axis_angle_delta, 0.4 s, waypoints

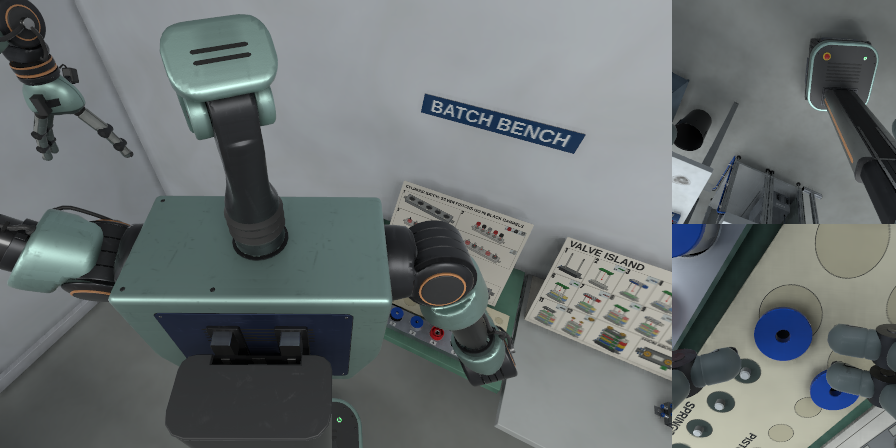R 348 -412 842, 0 1 -100, 98 21 0, 46, tips 0 -32 130, 12 31 131, -12 31 130. L 339 392 1446, 0 0 -100, 0 -100 0, 126, tips 0 75 145, 12 -74 147, -12 -74 147. Base. Camera -235 -92 1882, 66 0 -75, 0 -100 1

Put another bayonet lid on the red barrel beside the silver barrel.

right position: 0.0 -0.2 -2.9; rotation: -0.97 0.03 -0.24 0.5; gripper: 4.6; thumb: 0.0 -0.1 0.0; index: 0.0 0.0 0.0; middle: 0.0 0.0 0.0
left position: 0.0 0.0 0.0
base: 0.0 0.0 0.0
